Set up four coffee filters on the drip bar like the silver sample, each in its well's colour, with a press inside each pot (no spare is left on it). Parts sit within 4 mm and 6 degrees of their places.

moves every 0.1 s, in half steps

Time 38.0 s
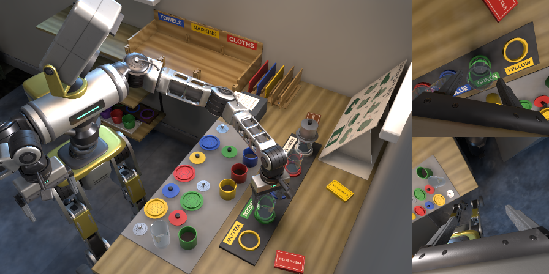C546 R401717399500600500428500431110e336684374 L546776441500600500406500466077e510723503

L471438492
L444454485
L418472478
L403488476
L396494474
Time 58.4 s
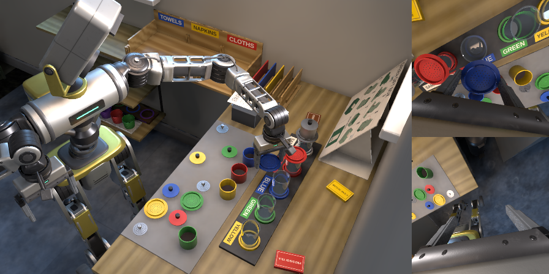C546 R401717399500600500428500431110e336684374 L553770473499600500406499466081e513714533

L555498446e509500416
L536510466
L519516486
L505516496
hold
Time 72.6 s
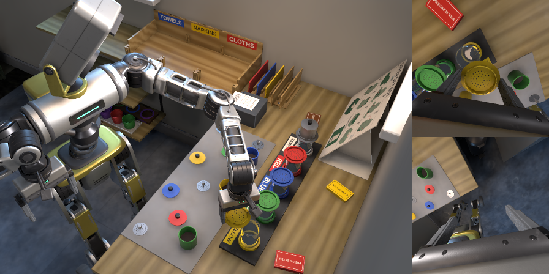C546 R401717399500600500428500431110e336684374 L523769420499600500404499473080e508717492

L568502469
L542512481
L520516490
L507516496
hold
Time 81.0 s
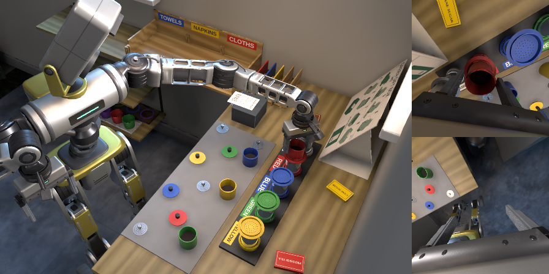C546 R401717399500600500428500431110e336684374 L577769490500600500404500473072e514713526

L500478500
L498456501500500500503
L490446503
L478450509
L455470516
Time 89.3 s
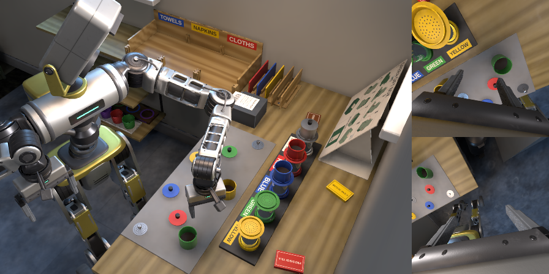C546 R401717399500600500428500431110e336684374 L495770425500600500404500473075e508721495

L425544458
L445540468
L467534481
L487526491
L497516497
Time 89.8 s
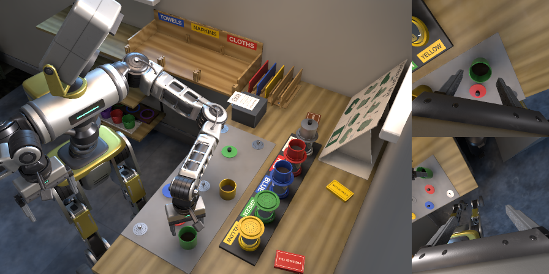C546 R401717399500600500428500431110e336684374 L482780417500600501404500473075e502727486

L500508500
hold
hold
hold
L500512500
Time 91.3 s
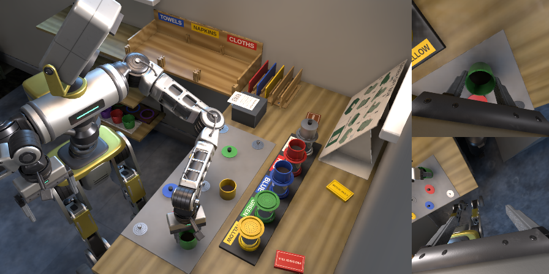C546 R401717399500600500428500431110e336684374 L482792417500600500404500473057e500732486

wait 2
L500496500
L502478501
L511454503
L534436511e525464515
L558428520500500500500e533456528
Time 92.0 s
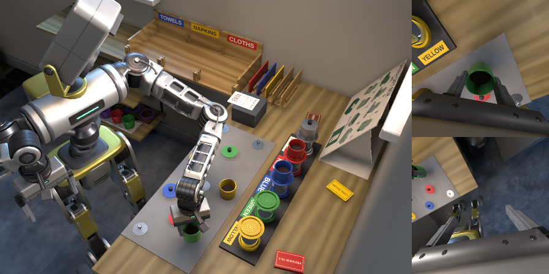C546 R400717399500600500428500431110e336684374 L487781419500600500404500473057e503728488

L577432527
L586442531
L591454534
L596460534
L598464536
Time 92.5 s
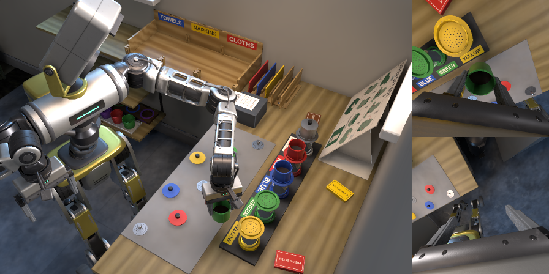C546 R401717399500600500428500431110e337684374 L512767428500600500404500473057e510719499

L599468533
L600472535
L600472535
L598478536e506474515
L593484533
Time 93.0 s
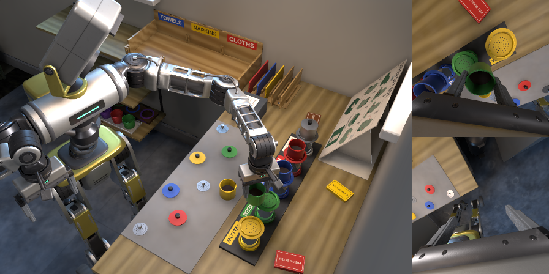C546 R401717399500600500428500431110e336684374 L539760438499600500404499473057e513713505

L569500523
L542512515
L518518505
L504516501
hold
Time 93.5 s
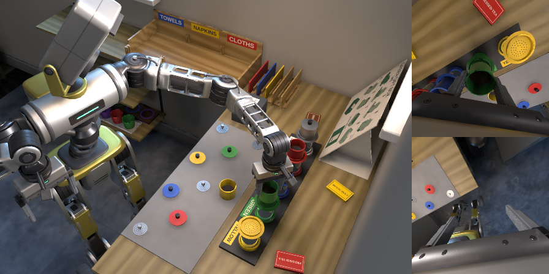C546 R401717399500600500428500431110e336684374 L547763441500600500404500473057e513712504

hold
L500500500
hold
L500502500
L500512500
L500522500
L500524500
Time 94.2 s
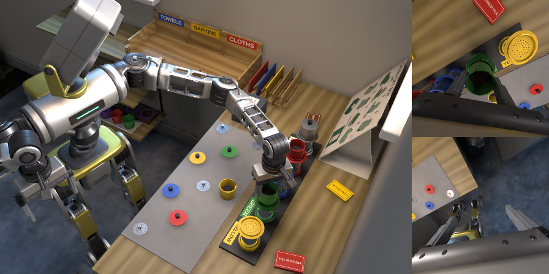C546 R401717399500600500428500431110e336684374 L547765441500600500404500473057e513714504

L500522500
L500514500
L500506500500500500515
hold
hold
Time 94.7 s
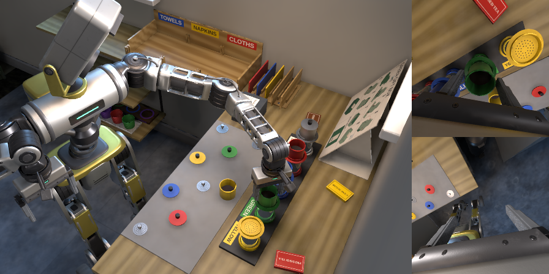C546 R401717399500600500428500431110e336684374 L547769441500600500404500473072e513715504

hold
L500496500
L500480500
L498460501500500500503
L492452507
L483458513
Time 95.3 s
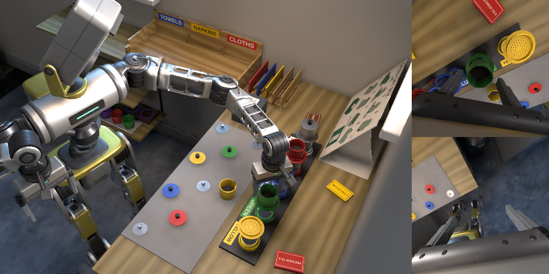C546 R401717399500600500428500431110e336684374 L546762441500600500404500473075e513712505

L464478527
L448498543e509502564
L436518552
L429532556
L427542557
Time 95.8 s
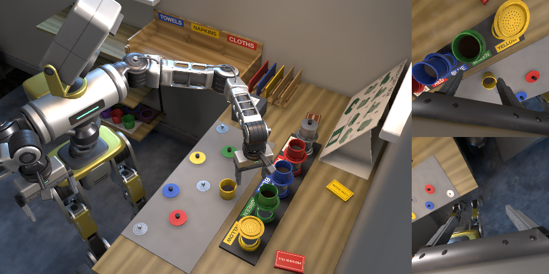C546 R401717399500600500428500431110e336684374 L531762452500600500404500473075e514714522

L430550554
L439558547
L449562540
L468554524
L484542511
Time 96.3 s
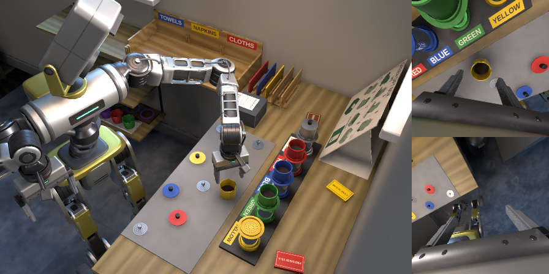C546 R400717399500600500428500431110e336684374 L516777464500600500404500473075e512719536

L497528503
L501518502
L500508500
hold
hold
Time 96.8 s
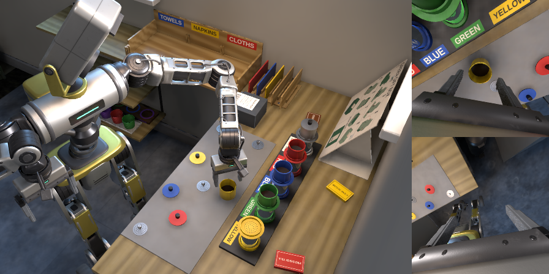C546 R401717399500600500428500431110e336684374 L516781464500600500404500473075e511720536

L500514500
L500528500
L500536500
L500538500e499506496
L500532500
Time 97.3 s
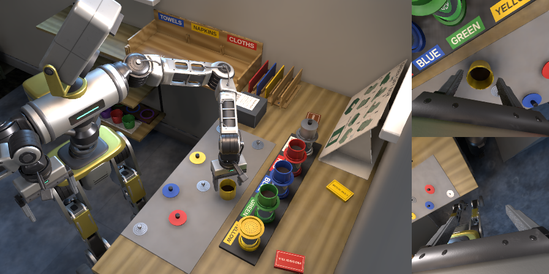C546 R401717399500600500428500431110e336684374 L516789464500600501404500473075e511722535

L500520500499500498495
L500512500
L500506500
hold
hold
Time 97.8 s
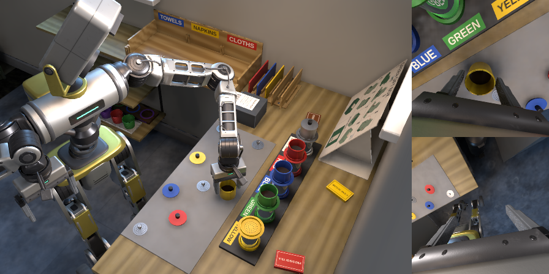C546 R401717399500600500428500431110e336684374 L516792464500600500404500473070e511723535

L500500500500500500481
hold
hold
hold
L499488498
L501468496
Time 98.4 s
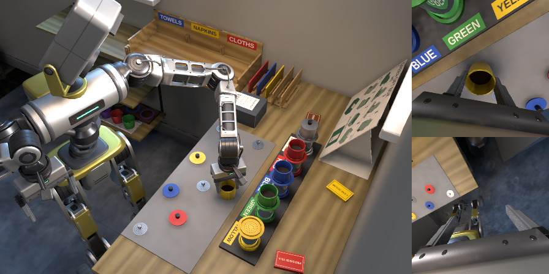C546 R401717399500600500428500431110e336684374 L516791464500600500404500473057e511723535

L506444484
L512426463
L518424442
L522432427
L524442418
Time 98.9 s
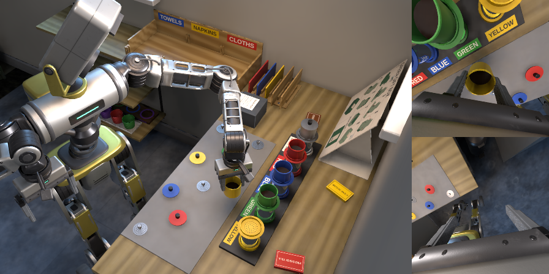C546 R401717399500600500428500431110e336684374 L520773452500600500404500473057e513719524

L526450413
L528456410
L529460408e488474403
L529466406e479470402
L527474409e470472398
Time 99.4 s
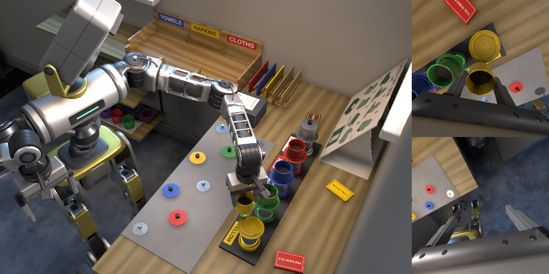C546 R401717399500600500428500431110e336684374 L528761428500600501404500473057e511713497

L522488427
L516506454
L510518478
L506518492
L501512498
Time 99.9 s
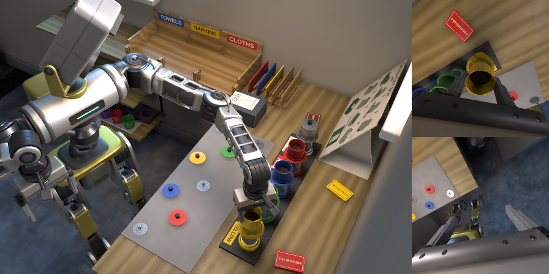C546 R401717399500600500428500431110e337684374 L531762416500600500404500473057e505711483

hold
hold
hold
L501514502
L501524502
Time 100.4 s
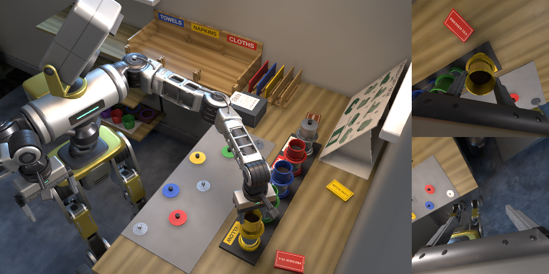C546 R400717399500600500428500431110e336684374 L531765416500600500404500473057e505712483

L500526500
L500520500
L500514500
L500506500498500501515
hold
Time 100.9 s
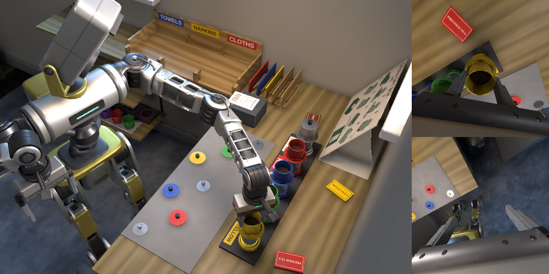C546 R400717399500600500428500431110e336684374 L531769416500600500404500473070e505714484

hold
hold
L500496500
L500478500
L501456502
L504450513
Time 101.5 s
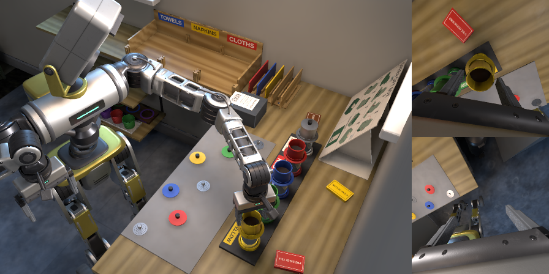C546 R401717399500600500428500431110e336684374 L531764416500600499404500473072e506713484

L507456531502500499494
L512468561
L515484585501500502493e535500590
L517500601e533504603
L517510606500500500492e524510608
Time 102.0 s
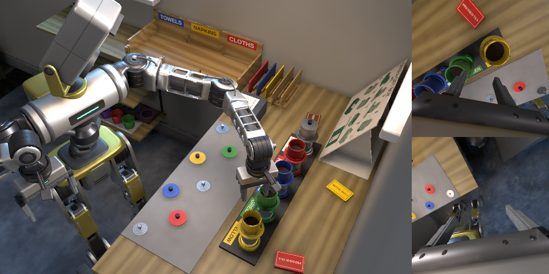C546 R401717399500600500428500431110e336684374 L534757435500600500404500473059e513711503

L516518604e514510604
L518522603501500502492e506506598
L518524603
L517526601500500500492
L517528601
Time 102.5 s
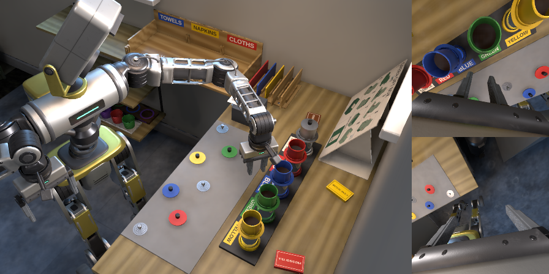C546 R401717399500600500428500431110e336684374 L539763463500600499404500473035e514713531

L517530601502500501493
L517532601
L517532601500500500500
L517532601
L517532599
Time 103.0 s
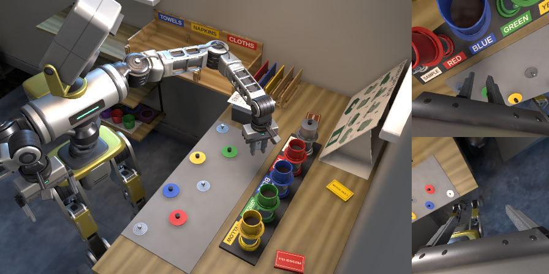C546 R401717399500600500428500431110e336684374 L543772491500600500404500473028e507710553

L517534599
L519536599
L518540597
L516540589
L511538566
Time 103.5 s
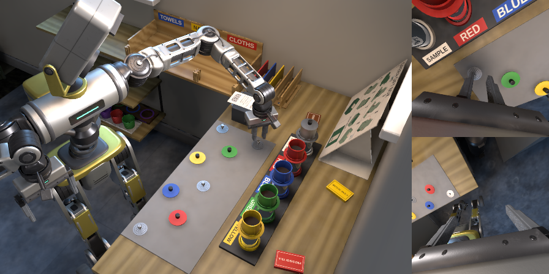C546 R401717399500600500428500431110e336684374 L548782518500600500404500473028e499705566

L508534541
L504526520
L500516506
L499508498
hold
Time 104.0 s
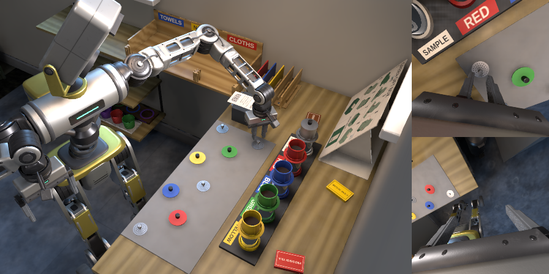C546 R401717399500600500428500431110e336684374 L548788523500600500404500473028e498705567

hold
hold
L499516498
L499534498
L499538498
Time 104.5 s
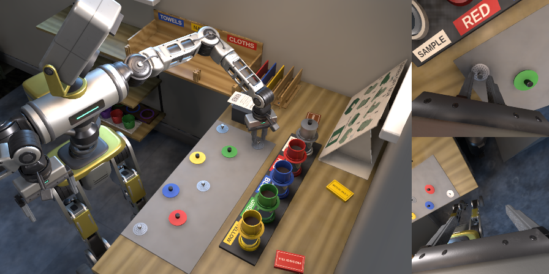C546 R401717399500600500428500431110e336684374 L548793523500600500404500473028e499706566

L500530500500500500496
L500518500
L500508500
hold
L500500500
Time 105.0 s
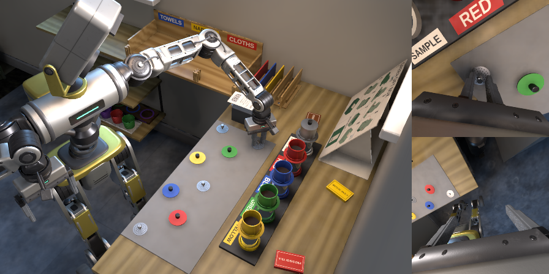C546 R401717399500600500428500431110e336684374 L548796523500600500404500473024e500708565

L500500500500500500484
hold
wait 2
L500496500500500500496
L500476500
L503450497
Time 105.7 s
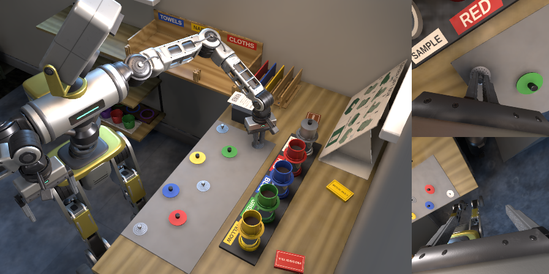C546 R401717399500600500428500431110e336684374 L548794523500600500404500473012e499707565

L507422489
L514402483
L523400472
L534406459
L545418447
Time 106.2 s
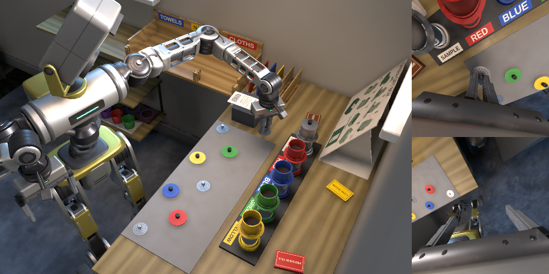C546 R400717399500600500428500431110e336684374 L554770516500600500404500473012e500705564

L555430438e544518431
L560444428e547512413
L563452423
L563464425
L560474428
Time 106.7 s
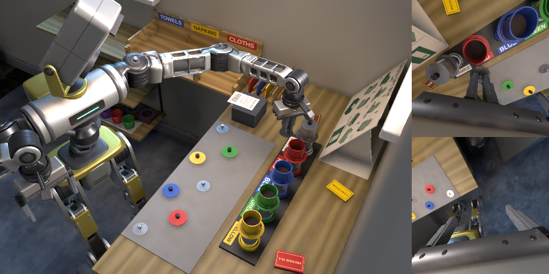C546 R401717399500600500428500431110e337684374 L570754498499600500404499473012e512708540

L545494447
L526512469
L513518488
L505516496
L501510502
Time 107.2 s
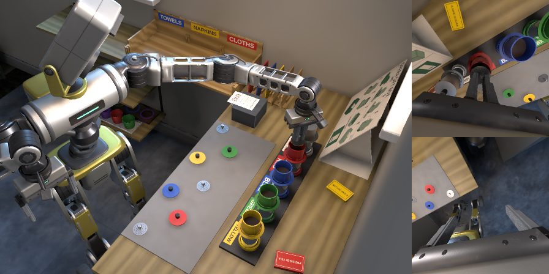C546 R401717399500600500428500431110e337684374 L577756490500600500404500473012e515708526

hold
L500500500
hold
L500502500
L500514500
L499526498
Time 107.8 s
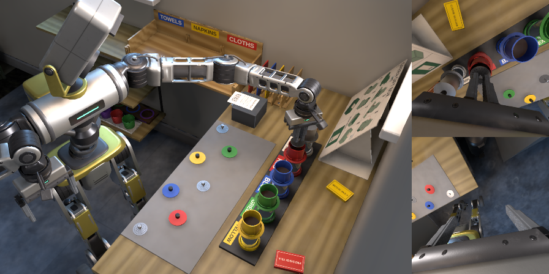C546 R400717399500600500428500431110e337684374 L577757490500600500404500473012e515709526

L501530498
L502528499
L500528500
L500528500
L500526500
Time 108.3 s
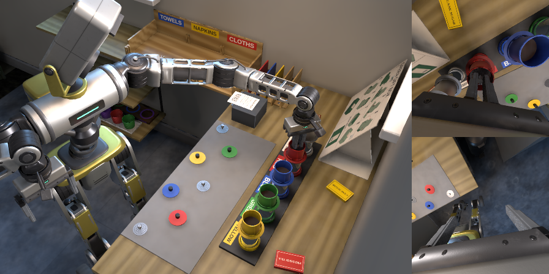C546 R401717399500600500428500431110e337684374 L577765490500600500404500473012e514712526

L500522500
L499514498
L499506498500500500510
hold
hold
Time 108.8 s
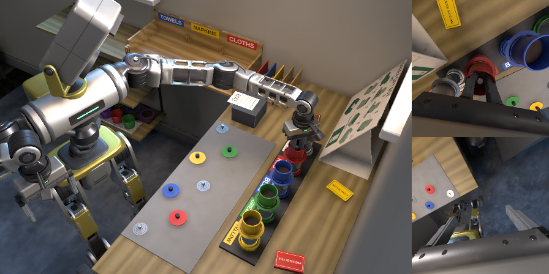C546 R400717399500600500428500431110e337684374 L577768489500600500404500473022e514713525

hold
L501496502
L501476502
L499456502
L490450509
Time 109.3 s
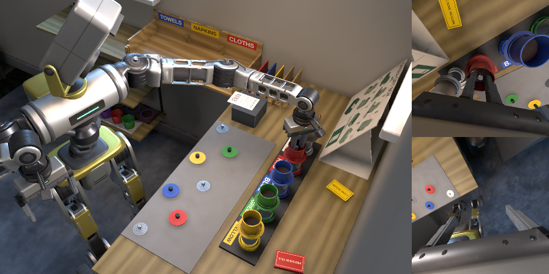C546 R401717399500600500428500431110e337684374 L577764490500600500404500473022e514711526

L478456519
L458476540e490488578
L438498558500500500503
L425516570
L421524571501500502504
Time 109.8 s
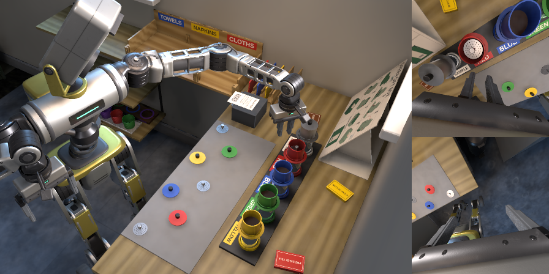C546 R401717399500600500428500431110e336684374 L564759501501600500404501473025e509709549

L421530571
L421534571
L422536573
L423536573
L423536571
